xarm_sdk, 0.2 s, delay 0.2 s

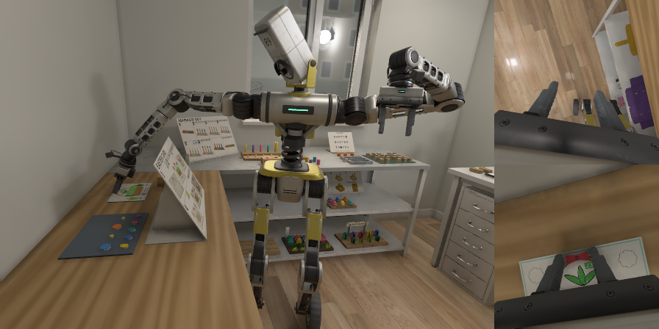R 136 -777 21, 14 -39 -91, -94 -33 -1, 43. L 346 269 384, 34 -6 -94, -17 -99 0, 60. Base. Camera 1162 -45 495, -95 -13 -29, -15 99 4
right.set_servo_cartesian([136.2, -776.7, 21.2, -179.6, -24.5, -70.7])
right.set_gripper_position(332)
left.set_servo_cartesian([346.1, 268.6, 383.7, 179.9, -20.0, -9.9])
left.set_gripper_position(460)
base.move(0.0, 0.0, 0.0)

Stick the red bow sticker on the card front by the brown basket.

right.set_servo_cartesian([137.4, -782.3, 37.4, -179.7, -24.4, -70.7])
